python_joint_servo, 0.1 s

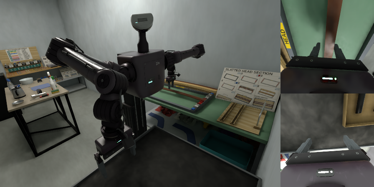R joints -4 124 -7 107 -69 29 111, 387 -476 1042, 0 0 -100, 0 -100 0, 110. L joints 107 67 93 116 70 -2 -92, -100 512 882, 0 0 -100, 0 -100 0, 48. Torso joints 734. Base. Camera 708 -633 1441, -69 60 -40, 68 72 -9
right.servo_j([-0.062, 2.158, -0.121, 1.864, -1.203, 0.505, 1.941])
right.gripper.move(0.110)
left.servo_j([1.873, 1.163, 1.623, 2.023, 1.222, -0.033, -1.606])
left.gripper.move(0.048)
torso.move(0.734)
base.move(0.000, 0.000, 0.000)

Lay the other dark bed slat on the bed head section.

right.servo_j([-0.061, 2.158, -0.121, 1.865, -1.203, 0.505, 1.941])
left.servo_j([1.882, 1.173, 1.614, 1.904, 1.221, 0.009, -1.505])
left.gripper.move(0.057)
